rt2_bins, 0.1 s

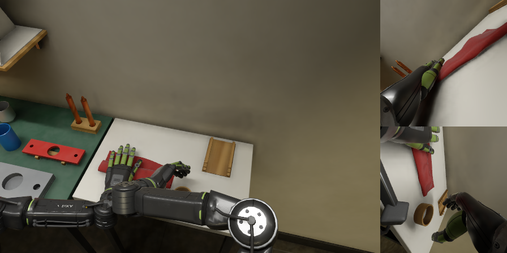R 500 -17 924, 19 -68 -71, 96 26 0, 78, tips 15 0 125, 21 93 126, 4 93 125, -13 94 121, -28 95 107. L 550 198 809, 47 19 -86, -86 -13 -50, 30, tips 57 -103 75, 27 -143 97, 4 -154 101, -17 -145 97, -40 -123 85. Base. Camera 127 -118 1666, 63 14 -76, 26 -97 3

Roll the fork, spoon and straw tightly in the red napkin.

0 128 128 128 128 128 128 47 128 128 128 128 128 128 128 128 128 128 128 128 128 128 128 132 128 129 128 128 128 170 128 128 128 128 128 128 128 128 128 128 128 128 128 128 128 128 128 128
